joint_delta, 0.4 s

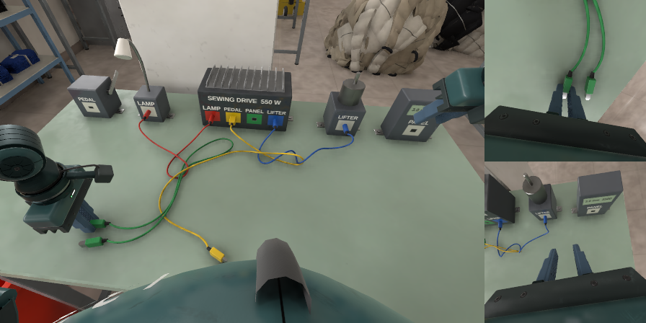R joints 80 68 -65 115 74 -82 38, 498 -296 1007, 49 7 -87, 15 -99 0, 30. L joints 99 90 -118 133 77 -76 -35, 294 346 834, 1 -1 -100, -98 -18 -1, 11. Torso joints 348. Base. Head 7 48. Camera 108 10 1274, 66 8 -74, 12 -99 0

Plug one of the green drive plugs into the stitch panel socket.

R499500500500499501500500 L571613526505530398393489 T501 B500500500
